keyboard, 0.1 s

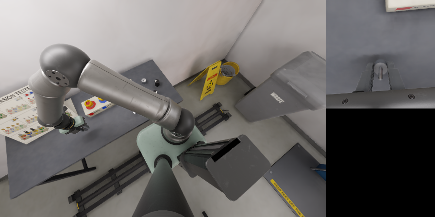R -490 678 135, 0 100 0, 85 1 53, 24. Base. Camera 755, 0 93 37, 100 0 0

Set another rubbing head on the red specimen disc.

> a2 r9 w22 x6
